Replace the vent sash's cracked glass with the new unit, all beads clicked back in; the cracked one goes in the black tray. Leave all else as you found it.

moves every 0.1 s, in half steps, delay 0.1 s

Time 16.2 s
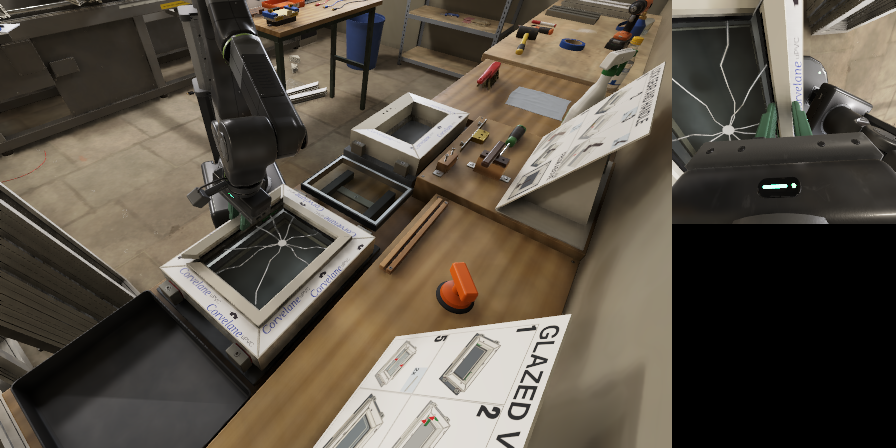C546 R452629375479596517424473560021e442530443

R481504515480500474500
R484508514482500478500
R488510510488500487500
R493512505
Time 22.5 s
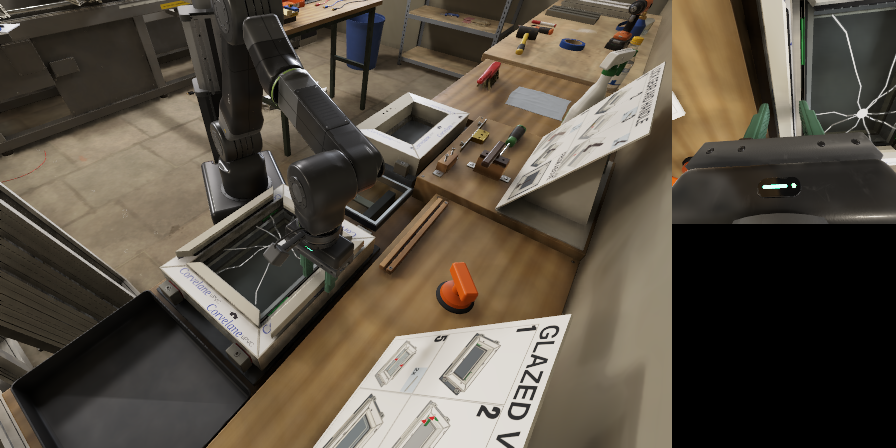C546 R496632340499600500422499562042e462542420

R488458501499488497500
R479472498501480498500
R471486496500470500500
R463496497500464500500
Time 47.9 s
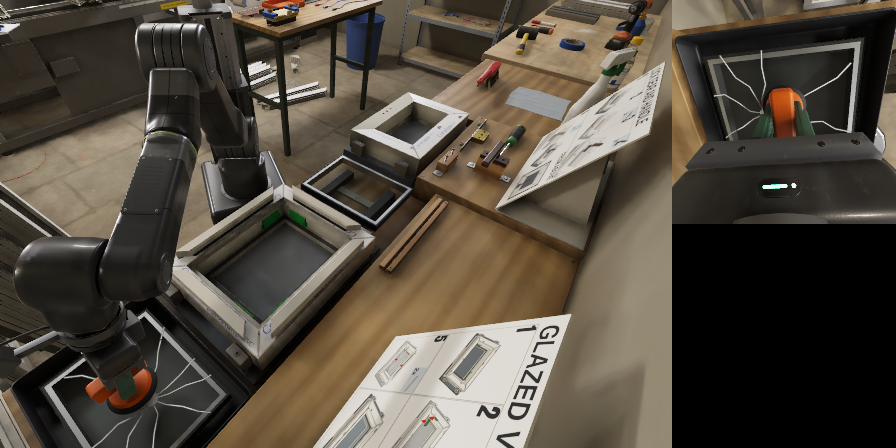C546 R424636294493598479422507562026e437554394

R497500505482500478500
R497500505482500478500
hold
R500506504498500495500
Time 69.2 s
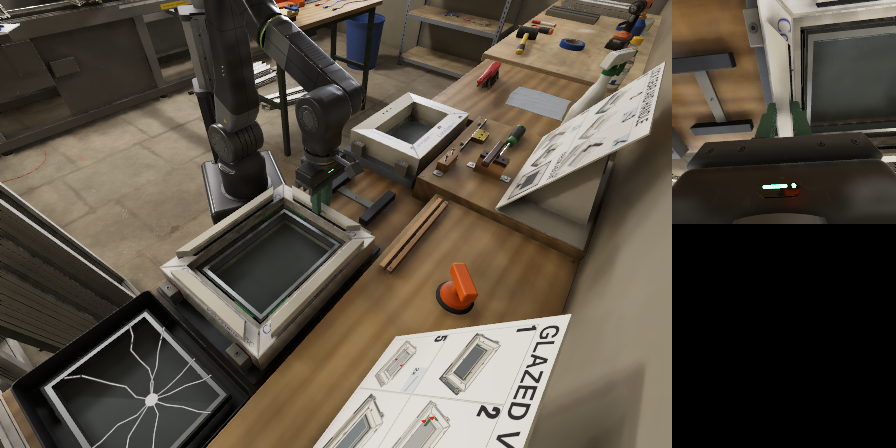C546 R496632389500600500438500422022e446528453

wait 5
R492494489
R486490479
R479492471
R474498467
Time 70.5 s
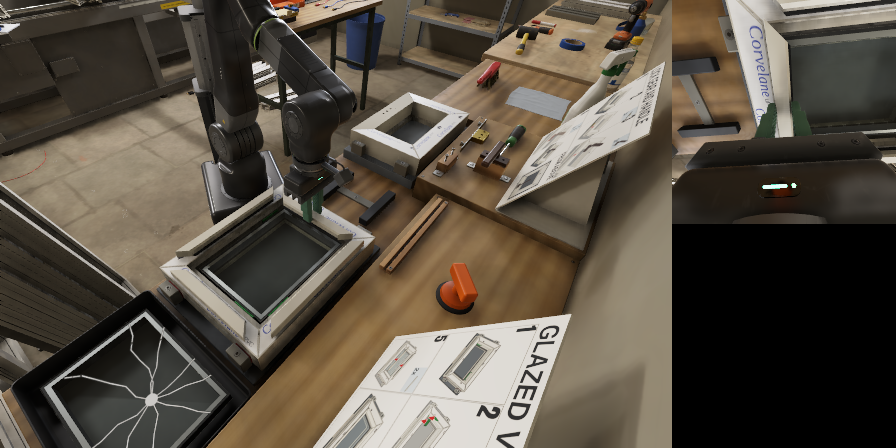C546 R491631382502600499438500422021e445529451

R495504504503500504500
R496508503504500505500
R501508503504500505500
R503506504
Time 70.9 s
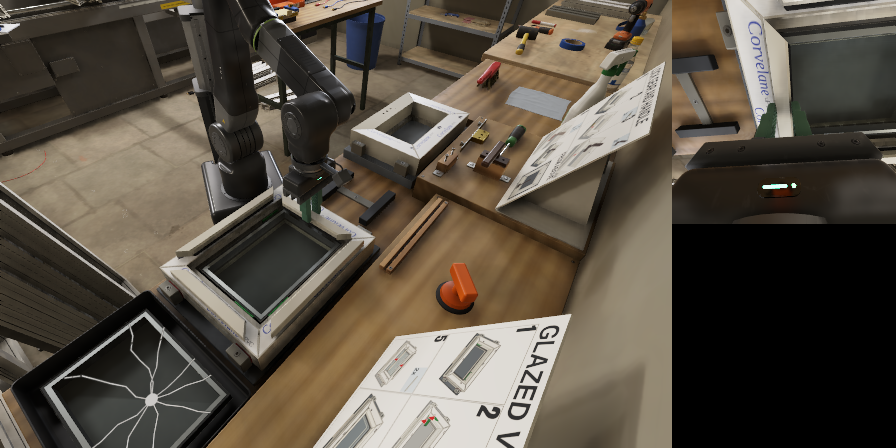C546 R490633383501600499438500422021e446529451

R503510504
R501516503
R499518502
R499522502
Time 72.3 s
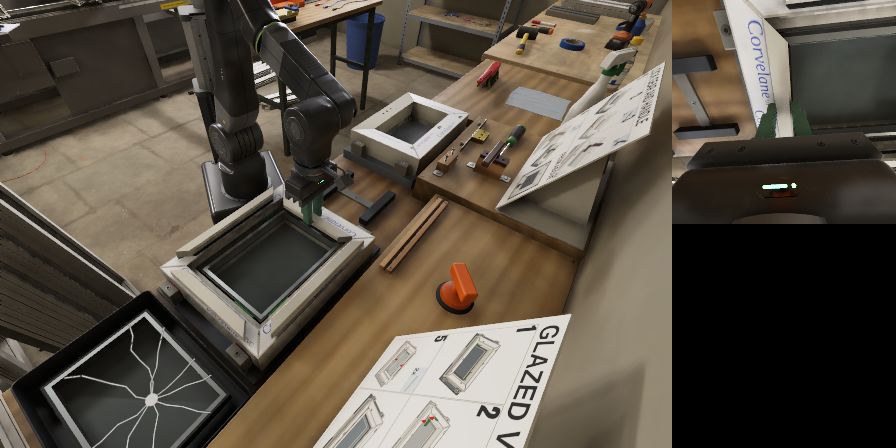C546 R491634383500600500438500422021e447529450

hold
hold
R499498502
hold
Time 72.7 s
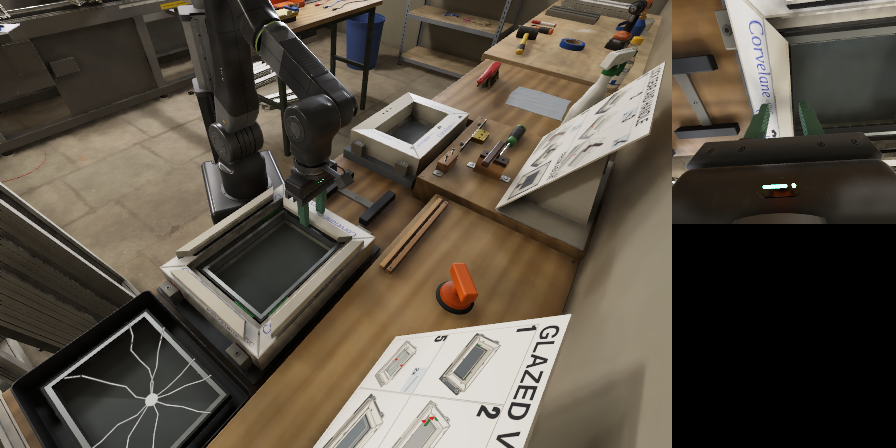C546 R491634383500600500438500422042e446529450

R499488502
R499468502
R491456491
R480458474
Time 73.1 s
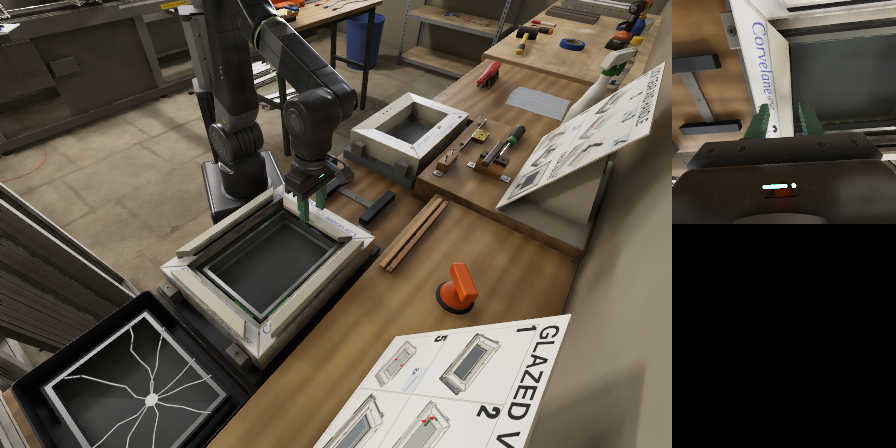C546 R491629383500600500438500422042e445528452

R462472451
R445488432
R435500420
R433502416
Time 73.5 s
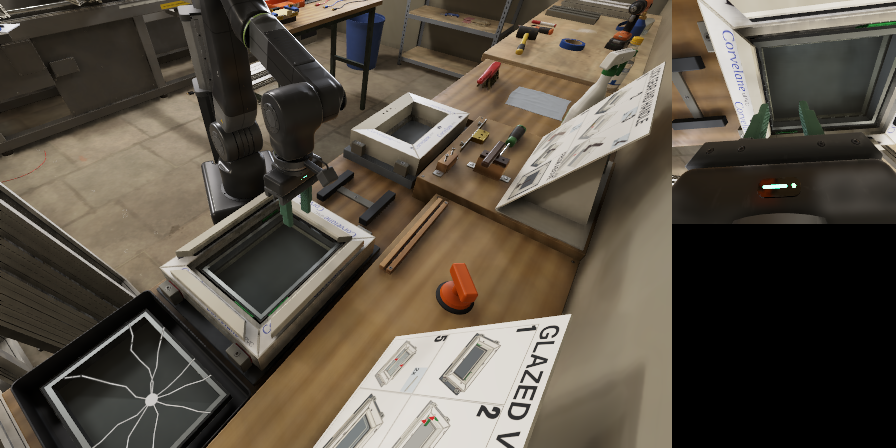C546 R482624372500600500438500422042e444529449

R432502414
R432500414
R433500415
R433502416
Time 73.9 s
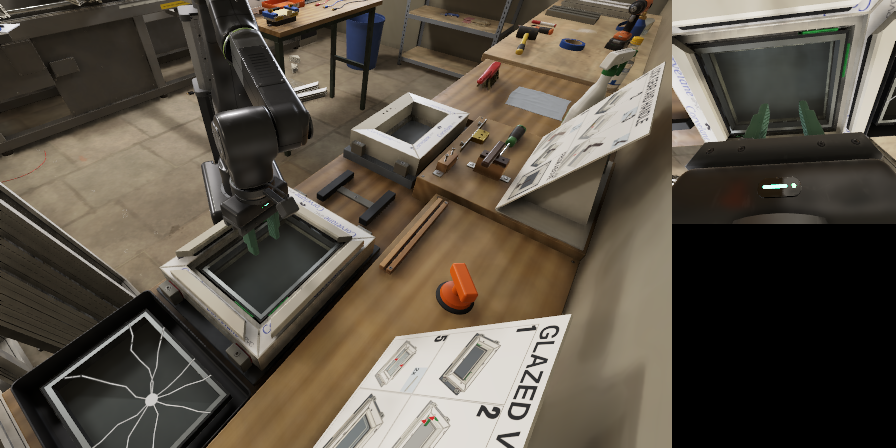C546 R467625354500600500438501422042e445531438

R433502416
R433500416
R441500427
R455502443
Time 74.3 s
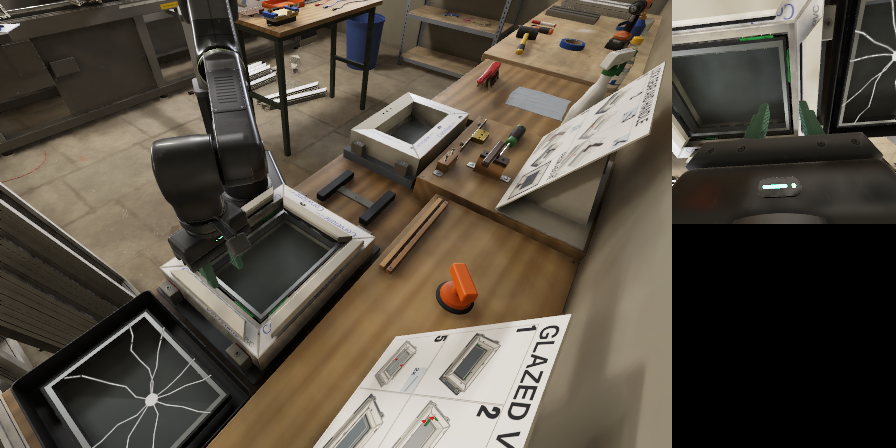C546 R453625335500600500438500422042e444536424

R472500466
R488498487
hold
hold
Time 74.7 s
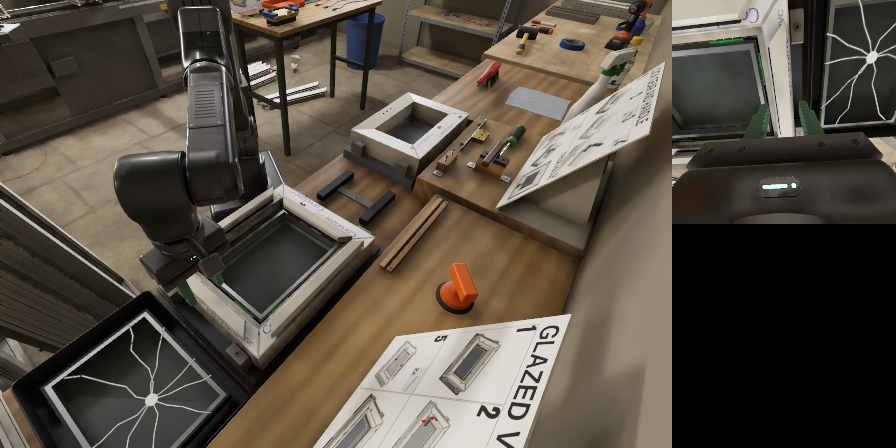C546 R448625329500600500438500422042e443539417

R499498502500500500500
hold
hold
R501500503
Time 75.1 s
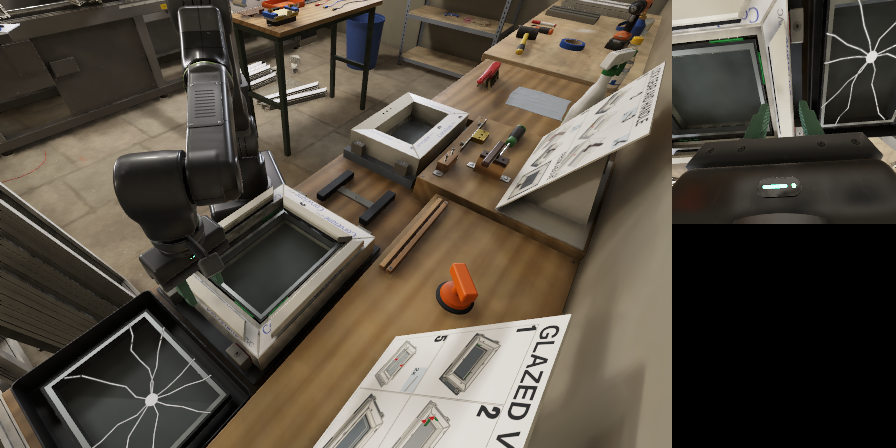C546 R448625329500600500438500422042e443539417

hold
R503500504
R503498504
hold
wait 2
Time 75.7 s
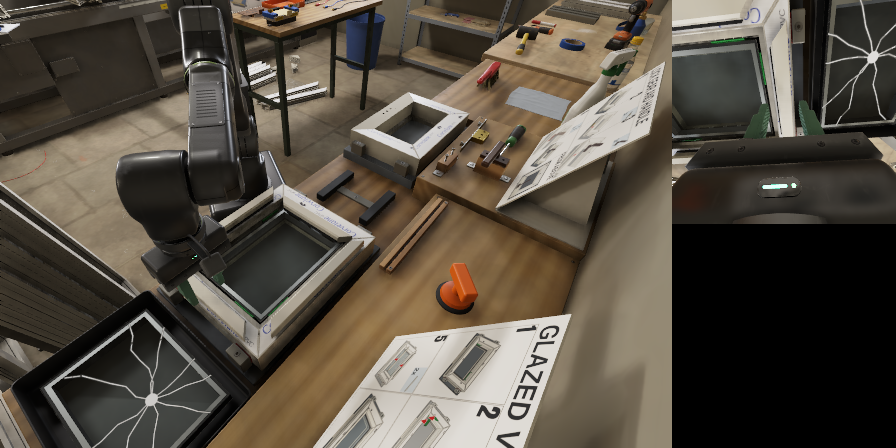C546 R448625329500600500438500422042e443539417

R499514502
R499528502
R499530502
R499524502
hold
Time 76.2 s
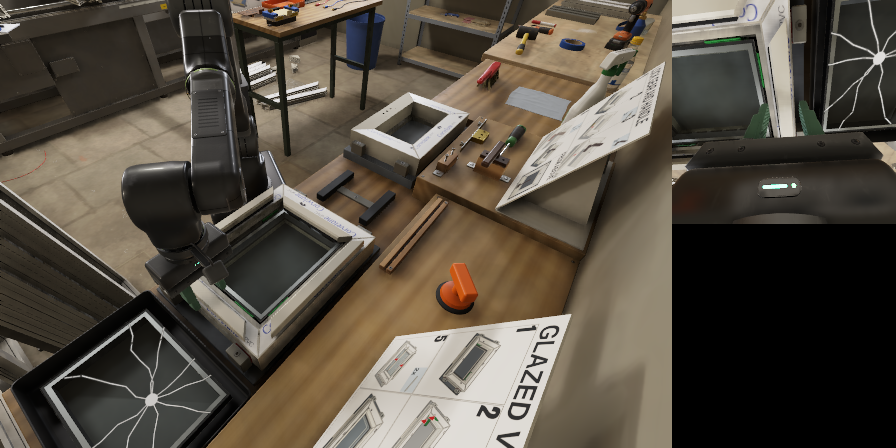C546 R448629329500600500438500422042e443539416

R501504503
hold
R501498503500500500460
R499498502500500500460
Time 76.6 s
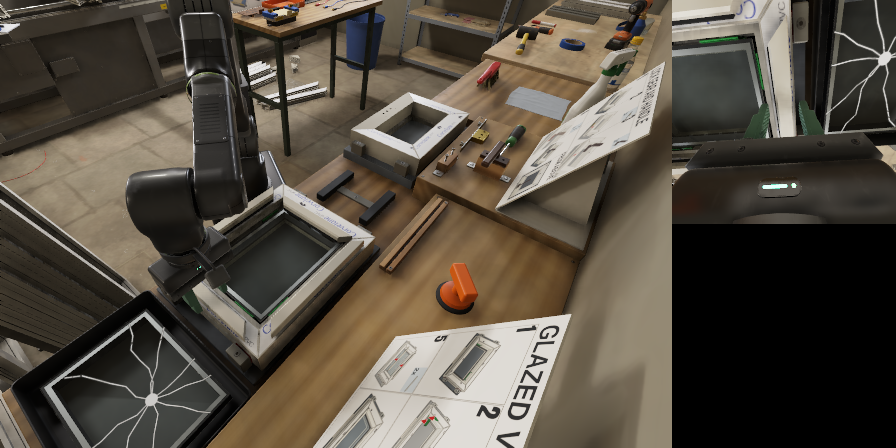C546 R448632329500600500438500422042e443540416

R499498502500500500460
hold
R499498502500500500470
hold
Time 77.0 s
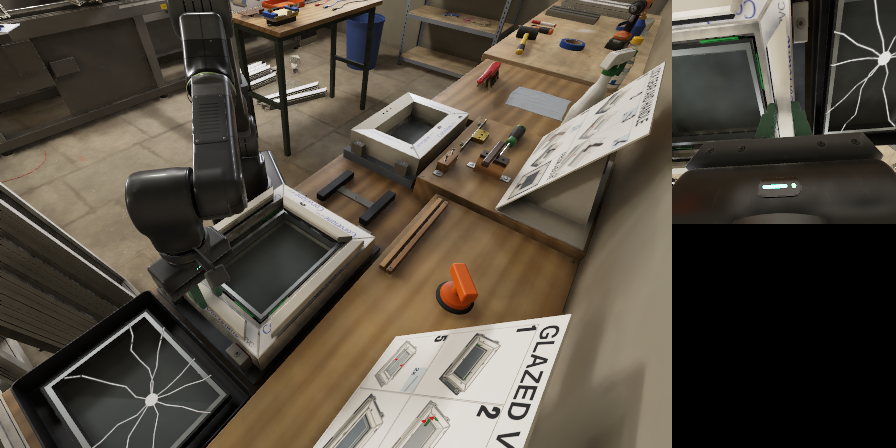C546 R448632329500600500438500422021e443540416

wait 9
R505492512
R513488522
R520492535
R523498539
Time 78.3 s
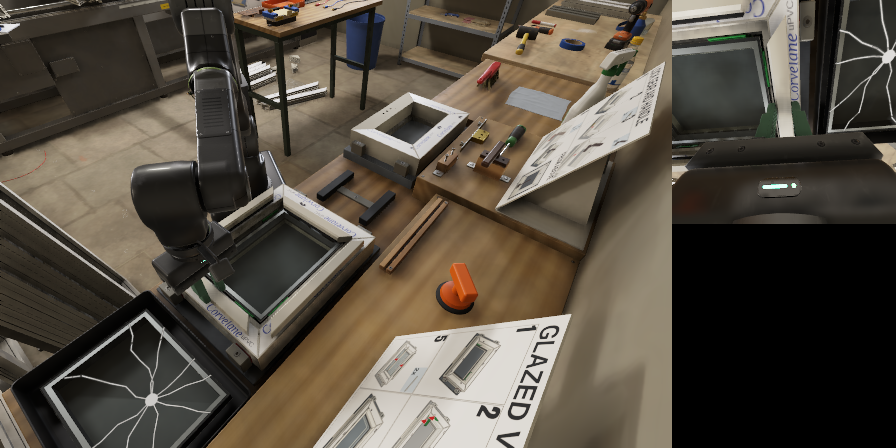C546 R450630332500600500438500422021e443539418

R514502525503500504500
R504506509504500506500
R503506499
R505502498
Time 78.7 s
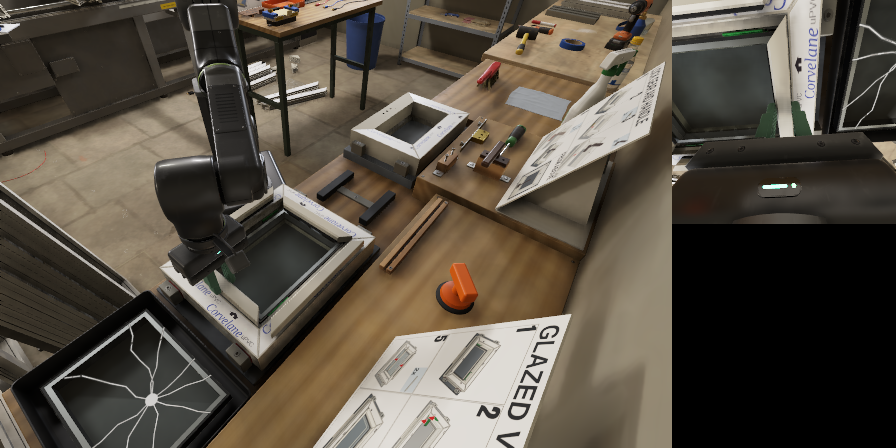C546 R453632336497600502438500422021e445538420

R503502499499500497500
R500506500496500494500
R497508501
R496506500
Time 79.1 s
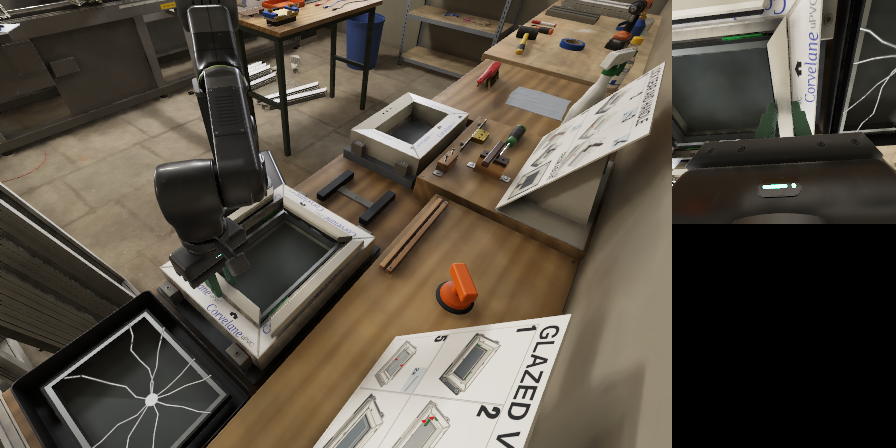C546 R453633336500600501438500422021e445538420

R498510499
R497516501
R498518504
R498522504
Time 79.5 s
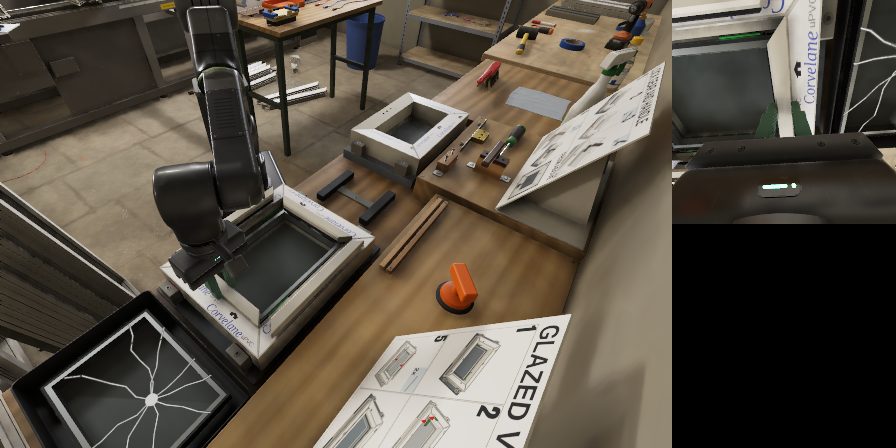C546 R453634335500600500438500422021e445538419

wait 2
R497508501
R497496501
R497494501
hold
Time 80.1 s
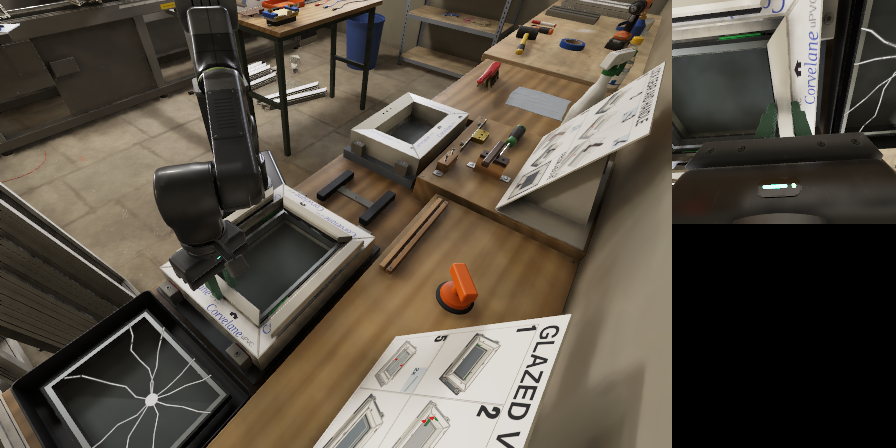C546 R453634335500600500438500422021e445538420

hold
R497494501500500500521
hold
hold
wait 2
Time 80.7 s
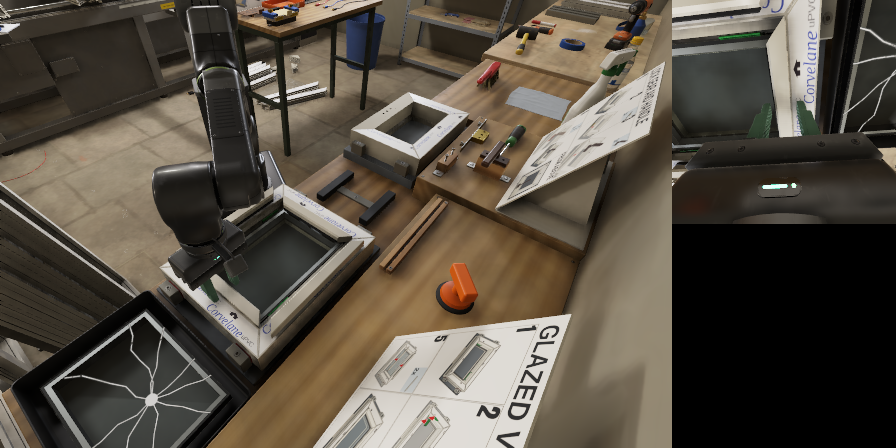C546 R453634335500600500438500422036e444538420

hold
R501488503
R501466503
R503454504500504500500
R512456504500512500500
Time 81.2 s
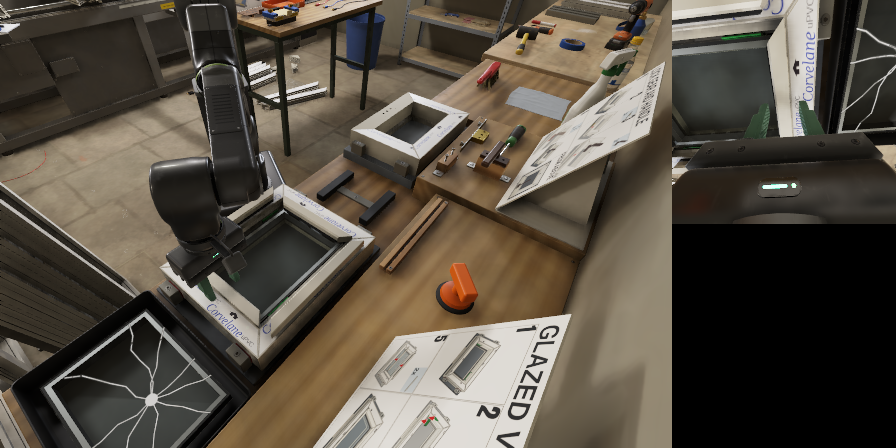C546 R453630335500600500438500422042e444537421

R522470505500522500500
R530488506500530500500
R533498506500536500500
R538500506500538500500
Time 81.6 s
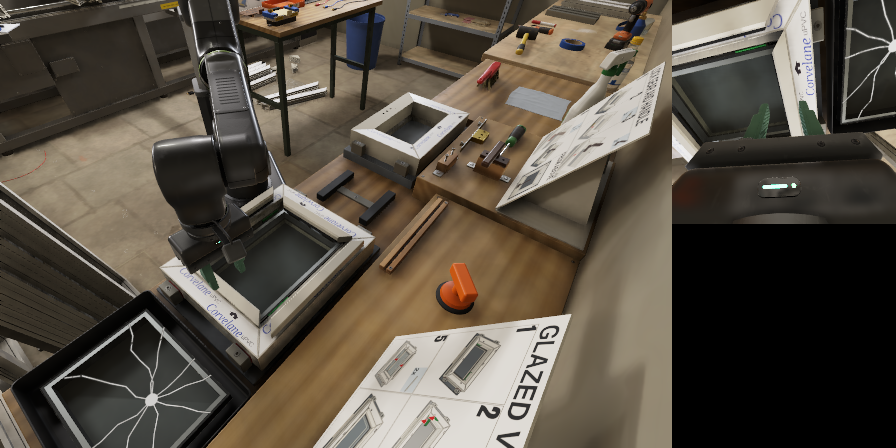C546 R457624336500600500427500432042e445536423

R537500507500540500500
R537500507500538500500
R535500506500538500500
R535500506500538500500
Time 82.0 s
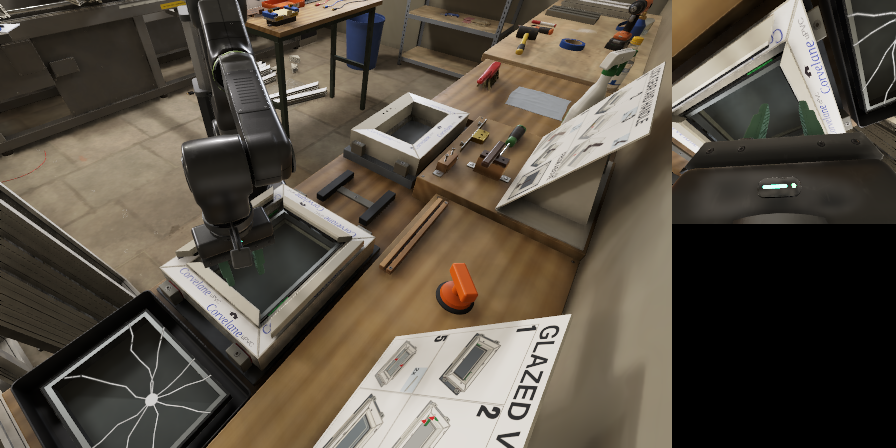C546 R465624337500600500411500455042e448537423

R537498507498538499500
R537498507498538499500
R538498506500538500500
R536500505500538500500
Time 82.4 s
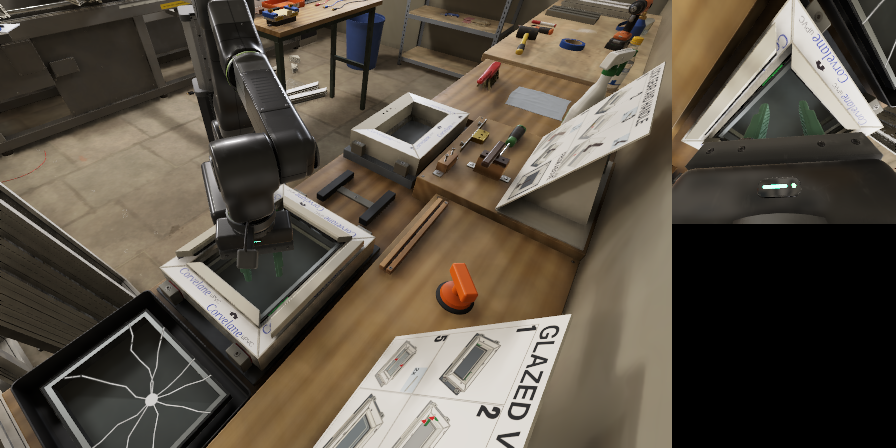C546 R473625338500600500402500482042e451537423

R536500505500538500500
R535500506500538500500
R537500507501538498500
R537500507501538498500
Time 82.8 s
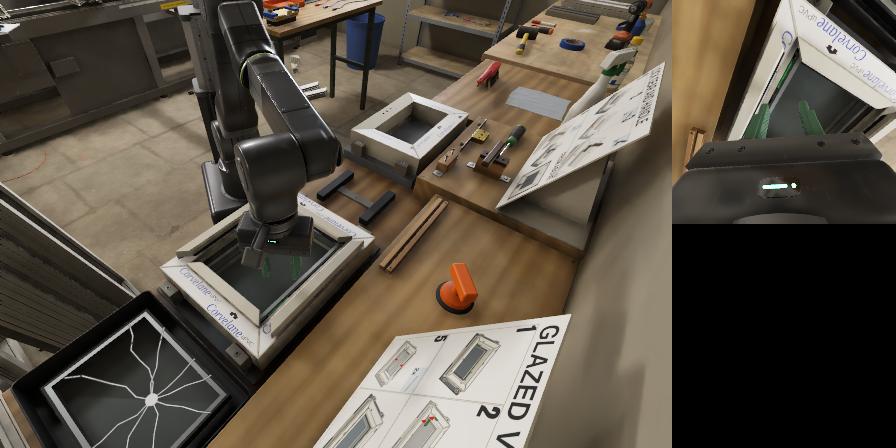C546 R479625338499600500400499507042e454538423

R535500506500538500500
R535500506500538500500
R535498506498538499500
R538498506498538499500
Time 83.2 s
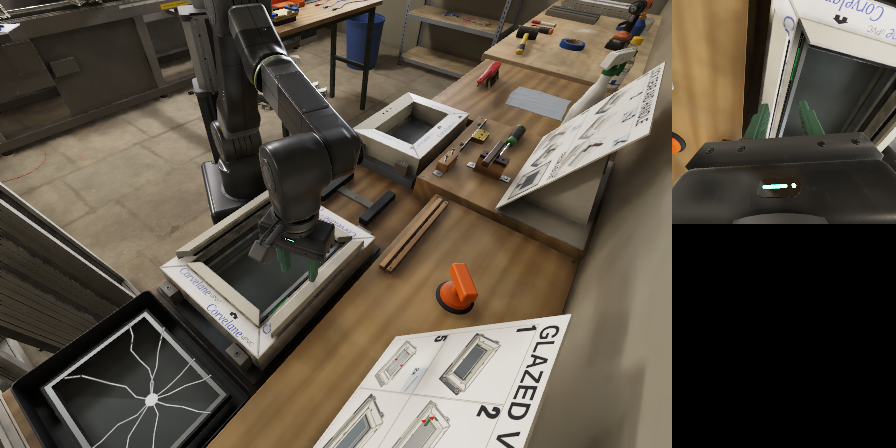C546 R487625339500600501406499535042e457539422

R533500506500534500500
R524502506500526500500
R513500505500516500500
hold
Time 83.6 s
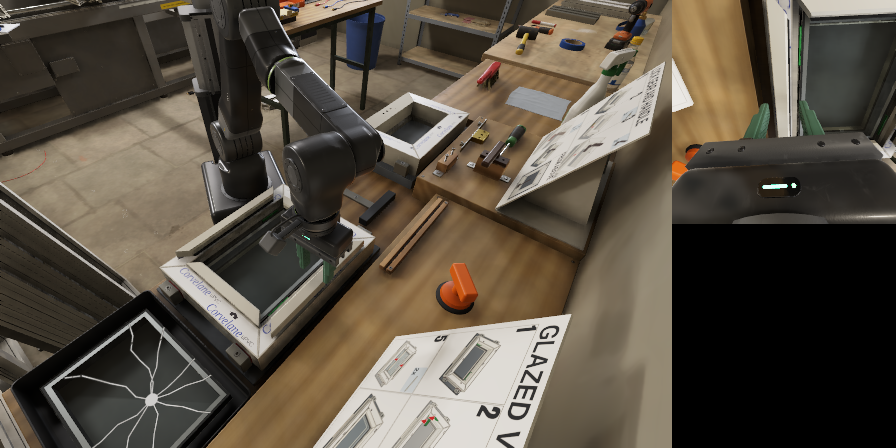C546 R495625340500600500419500558042e460540422

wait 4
R497498501
hold
hold
hold
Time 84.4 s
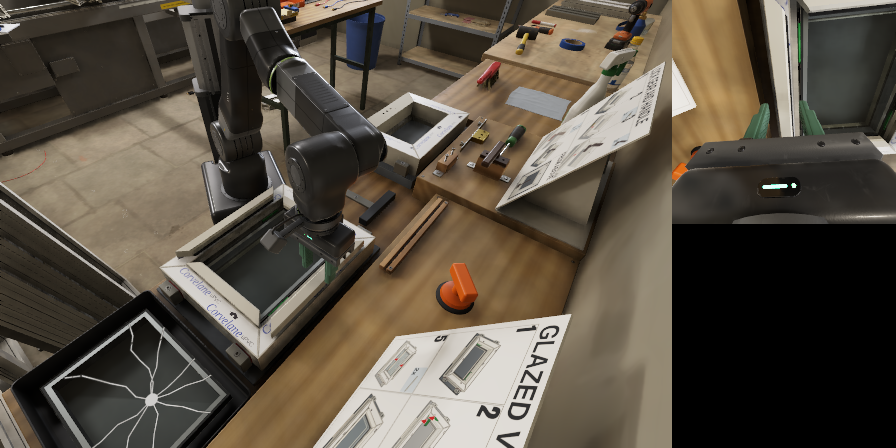C546 R496625340500600500422500562042e461541422

R499512502
R500526500
R500532500
R499524502
R496512503
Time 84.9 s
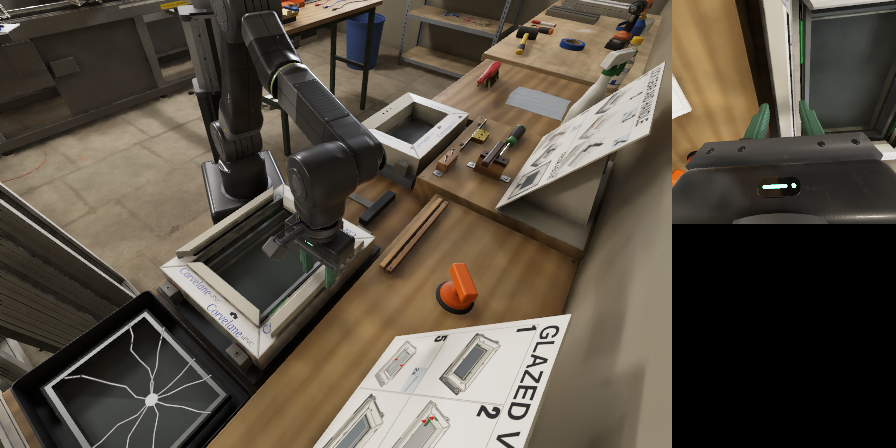C546 R496630340500600500422500562042e461541421

hold
R499500502
R499500502500500500460
R499498502500500500460
R499498502498500499460
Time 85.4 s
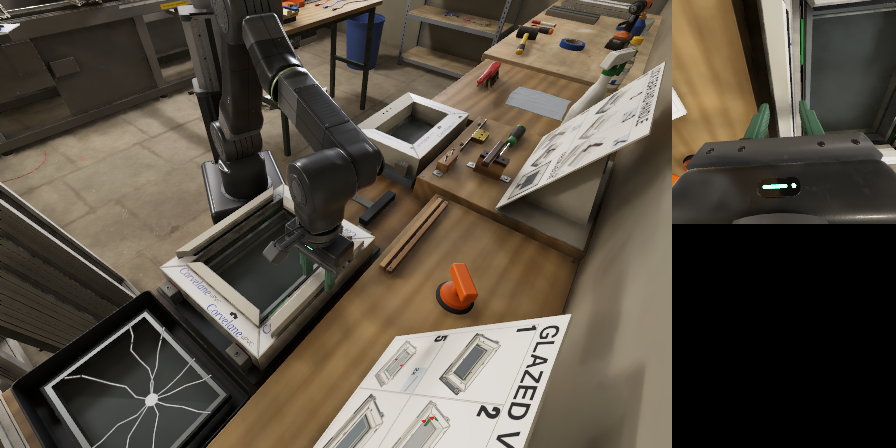C546 R496632340500600500422500562042e462542420

hold
R499498502500500500468
hold
hold
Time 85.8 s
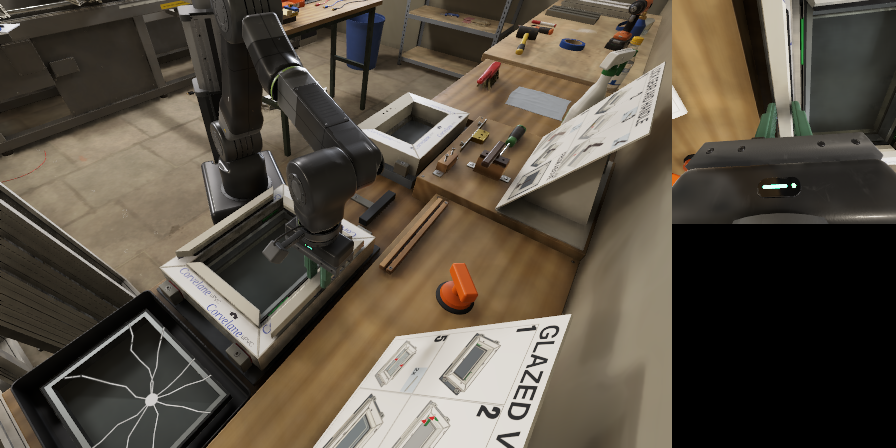C546 R496631340500600500422500562021e461541421

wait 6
R489494508
R479488514
R469490522
R465496525
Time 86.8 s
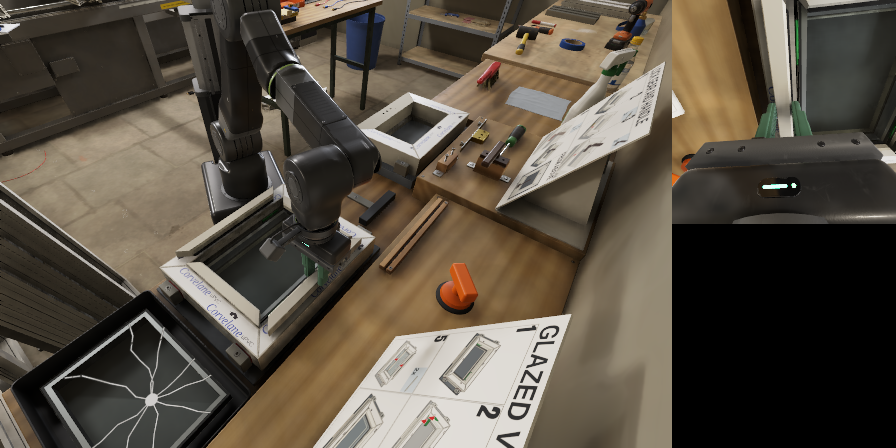C546 R495631341500600500422500562021e460540422

R474502516497500501500
R490504506496500503500
R497506505
R499504506
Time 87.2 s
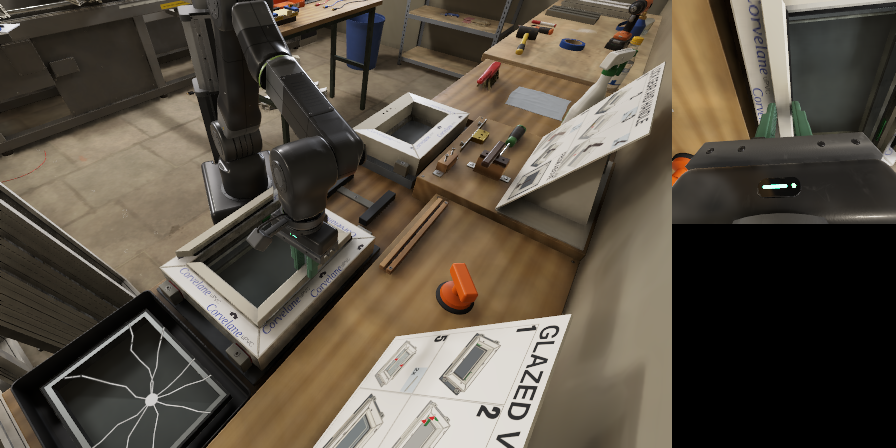C546 R490631345500600498421501561021e457538426

R499504506503502499500
R500508504505500498500
R499508502
R500508500
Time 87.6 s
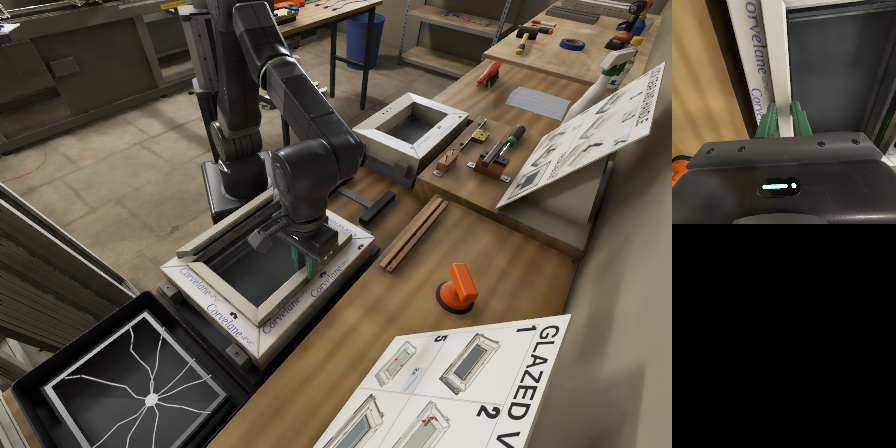C546 R490632345500600499422501562021e457538425

R500512500
R500516500
R500516500
R500520500
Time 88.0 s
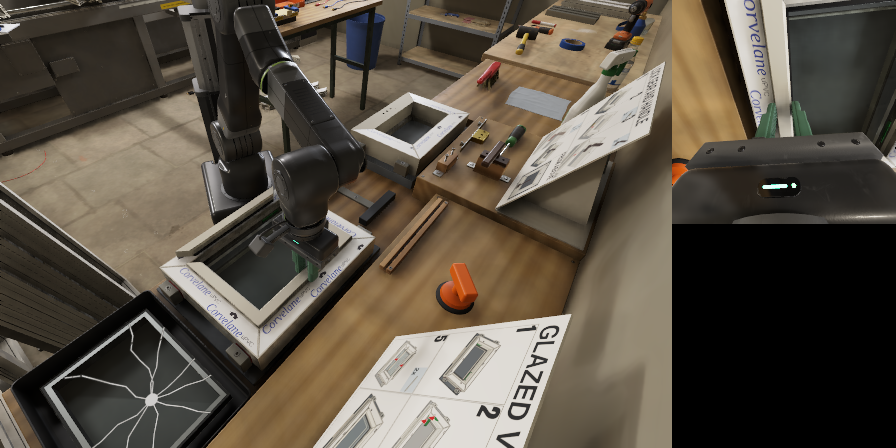C546 R490634345500600500421500562021e458539424

R500522500
hold
hold
R500508500
R500496500
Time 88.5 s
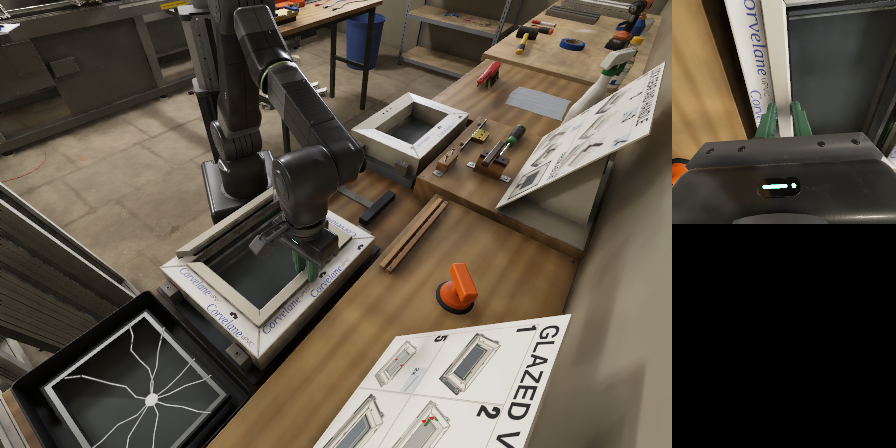C546 R490634345500600500421500562021e458539424

R500494500
hold
hold
R500494500498500499521
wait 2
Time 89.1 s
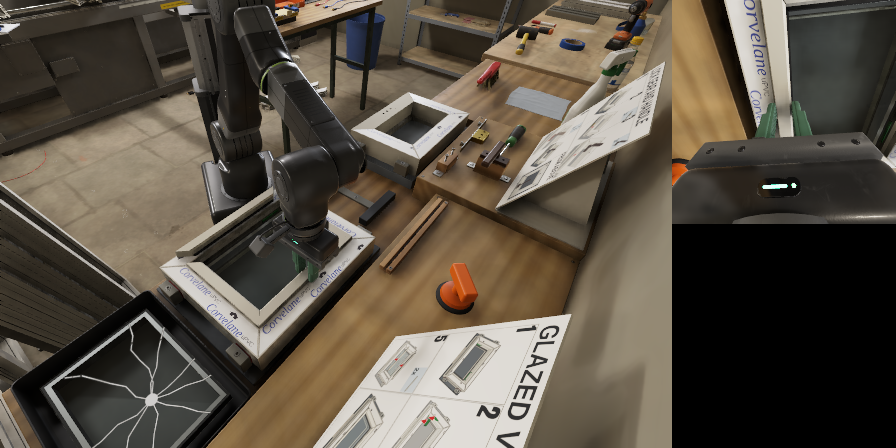C546 R490634345500600500421500562021e458539424

hold
hold
hold
R499488502
R499470502
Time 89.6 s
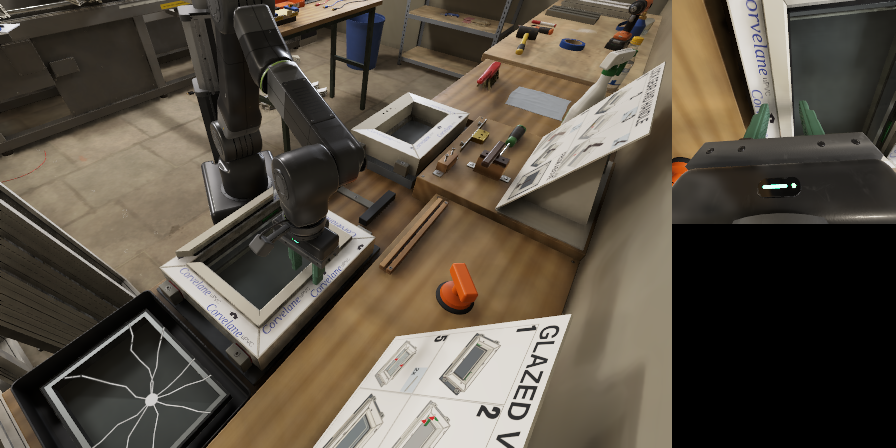C546 R490633345500600500421500562042e458539424

R489458508
R475458519
R455468535
R435486552
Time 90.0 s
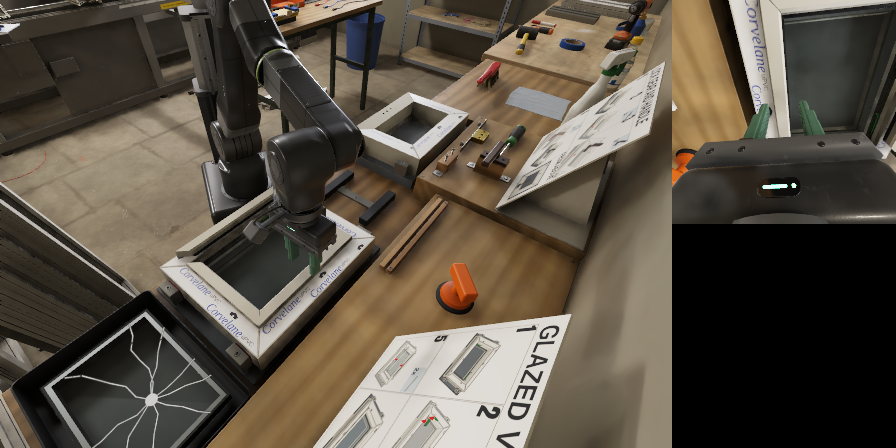C546 R488626346500600499421501562042e455536428

R422496561
R415500565
R417502566
R417502566
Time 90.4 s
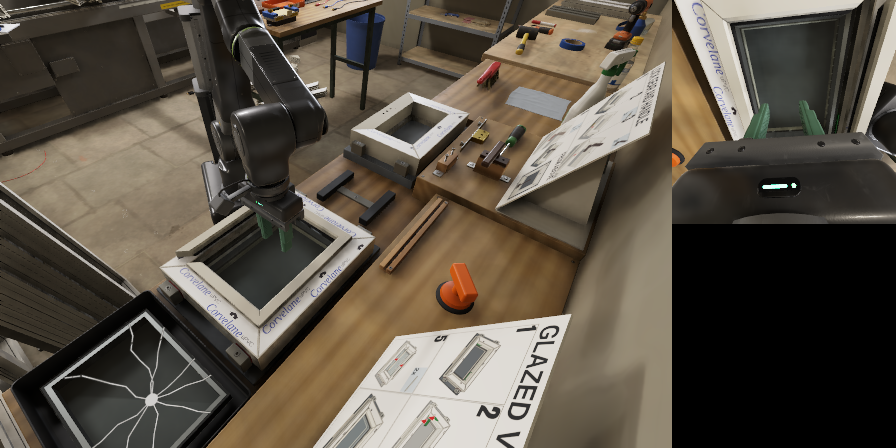C546 R475624357501600499421501562042e445531440

R418500564
R418500564
R426500557
R444500543
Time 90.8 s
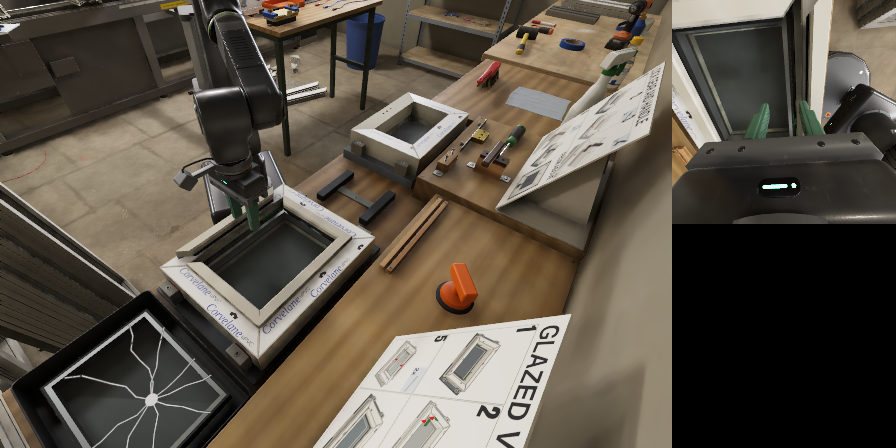C546 R455625372501600499421501562042e436527454

R467500526
R487500512
hold
R500500500
